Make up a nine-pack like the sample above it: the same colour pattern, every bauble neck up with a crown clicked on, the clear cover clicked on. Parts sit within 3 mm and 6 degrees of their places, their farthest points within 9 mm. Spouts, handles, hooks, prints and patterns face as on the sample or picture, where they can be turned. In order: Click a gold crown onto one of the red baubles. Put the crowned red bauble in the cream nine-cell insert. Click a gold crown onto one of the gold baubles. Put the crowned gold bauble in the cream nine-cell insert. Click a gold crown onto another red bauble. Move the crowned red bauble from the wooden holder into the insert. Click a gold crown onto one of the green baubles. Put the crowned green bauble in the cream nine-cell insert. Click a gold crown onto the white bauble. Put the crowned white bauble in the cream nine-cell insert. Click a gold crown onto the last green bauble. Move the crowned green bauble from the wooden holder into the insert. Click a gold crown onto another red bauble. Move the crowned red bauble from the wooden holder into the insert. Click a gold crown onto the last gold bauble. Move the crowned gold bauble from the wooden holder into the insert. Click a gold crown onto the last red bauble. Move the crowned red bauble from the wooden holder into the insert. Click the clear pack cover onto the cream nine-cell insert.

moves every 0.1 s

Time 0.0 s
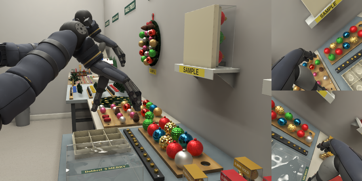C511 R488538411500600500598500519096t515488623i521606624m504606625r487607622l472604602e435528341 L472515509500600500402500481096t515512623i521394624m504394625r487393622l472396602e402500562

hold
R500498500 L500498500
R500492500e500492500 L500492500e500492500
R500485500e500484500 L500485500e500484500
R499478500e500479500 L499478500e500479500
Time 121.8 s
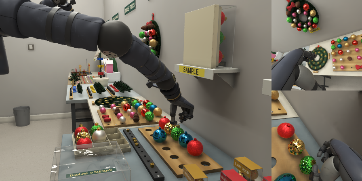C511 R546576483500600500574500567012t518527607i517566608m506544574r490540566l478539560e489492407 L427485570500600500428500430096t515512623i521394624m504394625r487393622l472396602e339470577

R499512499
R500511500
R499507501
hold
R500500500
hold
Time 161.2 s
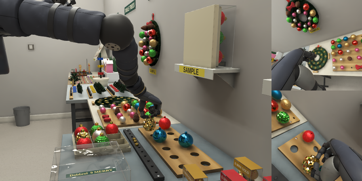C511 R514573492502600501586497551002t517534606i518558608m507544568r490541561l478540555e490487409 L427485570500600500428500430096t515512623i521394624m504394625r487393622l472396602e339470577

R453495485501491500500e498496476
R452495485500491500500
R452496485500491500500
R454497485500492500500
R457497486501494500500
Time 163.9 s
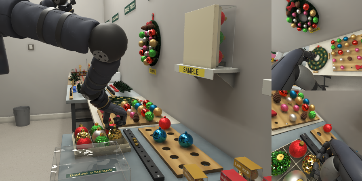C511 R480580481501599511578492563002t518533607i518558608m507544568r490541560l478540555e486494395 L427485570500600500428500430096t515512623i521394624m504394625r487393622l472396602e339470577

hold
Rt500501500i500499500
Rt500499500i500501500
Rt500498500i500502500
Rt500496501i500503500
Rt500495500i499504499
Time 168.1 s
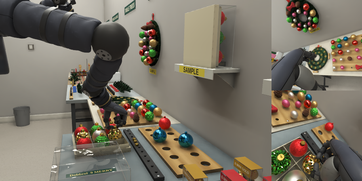C511 R480580482500600503577498563004t517532606i518559608m506543568r490541561l478540555e487494398 L427485570500600500428500430096t515512623i521394624m504394625r487393622l472396602e339470577

Rt500496500
Rt500499500i499505500m500500502r500500502l500500502
Rm500500504r500499503
Rm500500505
Rm500500502r500500502l500500501
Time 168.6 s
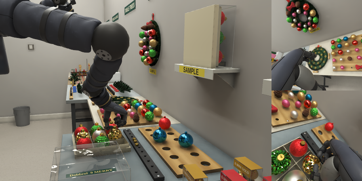C511 R480580482500600503577498563010t517529606i517565608m506543572r490540564l478540557e487494398 L427485570500600500428500430096t515512623i521394624m504394625r487393622l472396602e339470577

Rm500500502r500500502l500500501
hold
Rl501499502
R500499500
R499492500e502493500
R501484500500499500500
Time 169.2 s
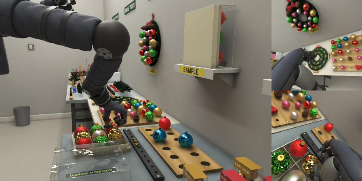C511 R480579481500600503577498564010t517529606i517566608m506543574r490540566l479539560e487492398 L427485570500600500428500430096t515512623i521394624m504394625r487393622l472396602e339470577

R509483500500495500500
R517488499499491500500
R521498498499488500500
R523507498499485500500
R523511498499484500500
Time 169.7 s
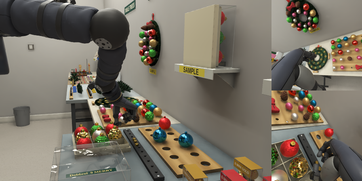C511 R488576481500600502565499576010t517529606i517566608m506543574r490540566l479539560e487487393 L427485570500600500428500430096t515512623i521394624m504394625r487393622l472396602e339470577

R522512499499484500500
R523515499499485500500
R522519498499487500500
R515519499500493500500e503500512
R506517499e501506508
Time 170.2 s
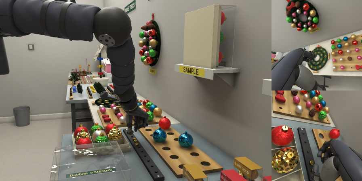C511 R500585481500600500545500589010t517529606i517566608m506543574r490540566l479539560e488485397 L427485570500600500428500430096t515512623i521394624m504394625r487393622l472396602e339470577

R500510500
hold
hold
hold
R501507500500502500500
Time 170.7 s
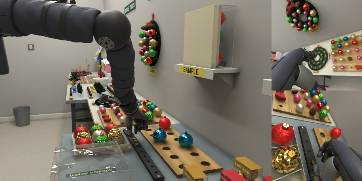C511 R500587480500600500545500589010t517529606i517566608m506543574r490540566l479539560e488487397 L427485570500600500428500430096t515512623i521394624m504394625r487393622l472396602e339470577

R502513501500503500500
R501514501
R500511500
R500507500
hold
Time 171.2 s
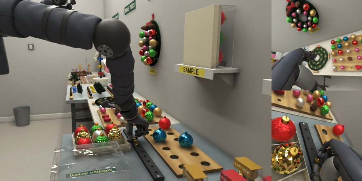C511 R500593481500600500547500588010t517529606i517565607m506543574r490540566l479539560e488492399 L427485570500600500428500430096t515512623i521394624m504394625r487393622l472396602e339470577

hold
hold
Rt500505500i500495500
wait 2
Ri500495500
hold
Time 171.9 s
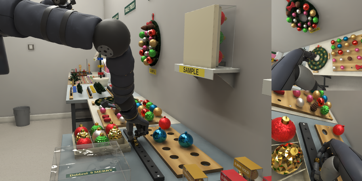C511 R500593481500600500547500588003t517534606i518561608m506543574r490540566l479539560e488492399 L427485570500600500428500430096t515512623i521394624m504394625r487393622l472396602e339470577

Rt500498499i500499499l500500499
R500496500t500499499m500500498r500500498l500500498
R501489500500501500500t501502499i501498499m500500497r500500497l500500497
R508484507500502500500m500500497
R518484518500504500500i500497500m500500497r500500498l500501498
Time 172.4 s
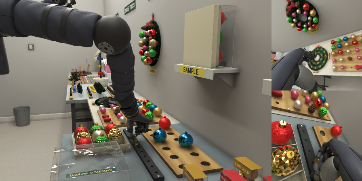C511 R502589482500600500549500587003t518533606i519559608m506543571r491540563l479539557e488489399 L427485570500600500428500430096t515512623i521394624m504394625r487393622l472396602e339470577

R526485528500506500500r499501498
R531486533499509500500m500501498e506489536
R533487534499510500500l500500499e504490538
R533486534500511500500t499502500i500497499e502492539
R533486533500511499500
